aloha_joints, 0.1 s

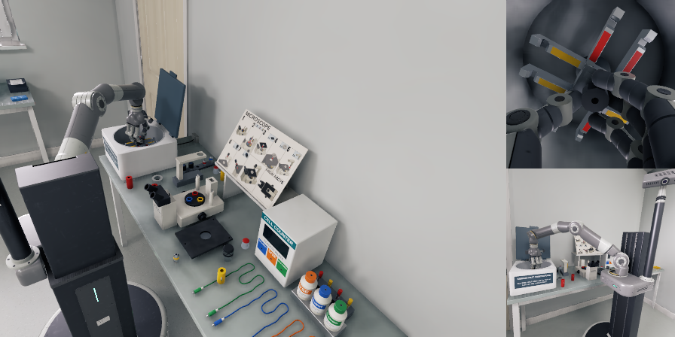R joints 32 52 -15 57 -12 86 173, 608 -457 936, 0 0 -100, -44 90 0, 27, tips 0 -21 175, 30 10 174, 0 29 180, -30 9 174. Torso joints 699. Base. Camera -955 36 1844, 62 -55 -56, -60 -79 12
[0.566, 0.907, -0.270, 0.991, -0.214, 1.505, 3.018, 0.18, 0.000, -0.021, 0.175, 0.030, 0.010, 0.174, 0.000, 0.029, 0.180, -0.030, 0.009, 0.174, 0.699, 0.000, 0.000, 0.000]

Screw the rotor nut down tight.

[0.566, 0.904, -0.272, 1.000, -0.213, 1.502, 3.023, 0.20, 0.000, -0.023, 0.175, 0.030, 0.012, 0.174, 0.000, 0.031, 0.180, -0.030, 0.011, 0.174, 0.699, 0.000, 0.000, 0.000]
